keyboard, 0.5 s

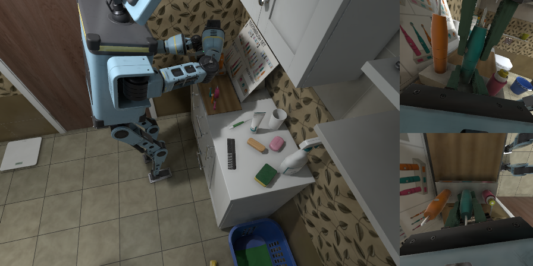R 84 859 1095, 1 100 1, -90 1 -43, 27. L 83 913 1096, 44 21 -87, -89 0 -45, 27. Base. Camera 974, 1 84 55, 100 -1 0

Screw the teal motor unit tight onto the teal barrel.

R> f1 e7 x4 L> x27
